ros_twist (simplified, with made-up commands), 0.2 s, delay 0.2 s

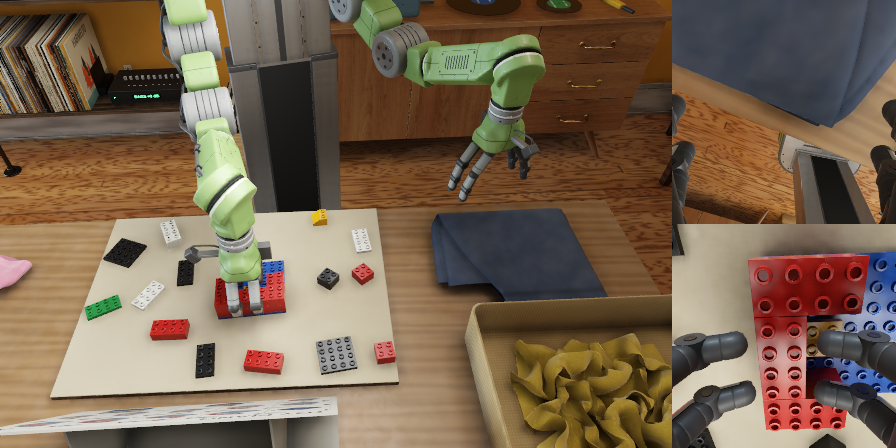R 523 -178 53, 0 1 -100, -99 14 0, 40, tips 18 -29 130, 18 27 130, -18 27 130, -18 -27 130. L 427 327 143, 0 0 -100, 20 -98 0, 126, tips 18 74 147, 18 -74 147, -18 -74 147, -18 74 147. Base. Camera 1138 -145 824, -69 15 -71, 24 97 -2

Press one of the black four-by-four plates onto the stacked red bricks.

right_twist: {linear: {x: -0.059, y: -0.123, z: 0.057}, angular: {x: 0.00, y: 0.00, z: -0.10}}
right_gripper: {position: 0.053}
right_thumb: {thumb_x: 0.000, thumb_y: 0.000, thumb_z: 0.000}
right_index: {index_x: 0.000, index_y: 0.000, index_z: 0.000}
right_middle: {middle_x: 0.000, middle_y: 0.000, middle_z: 0.000}
right_ring: {ring_x: 0.000, ring_y: 0.000, ring_z: 0.000}
left_twist: {linear: {x: 0.000, y: 0.000, z: 0.000}, angular: {x: 0.00, y: 0.00, z: 0.00}}
left_gripper: {position: 0.126}
left_thumb: {thumb_x: 0.000, thumb_y: 0.000, thumb_z: 0.000}
left_index: {index_x: 0.000, index_y: 0.000, index_z: 0.000}
left_middle: {middle_x: 0.000, middle_y: 0.000, middle_z: 0.000}
left_ring: {ring_x: 0.000, ring_y: 0.000, ring_z: 0.000}
cmd_vel: {linear: {x: 0.000, y: 0.000}, angular: {z: 0.00}}
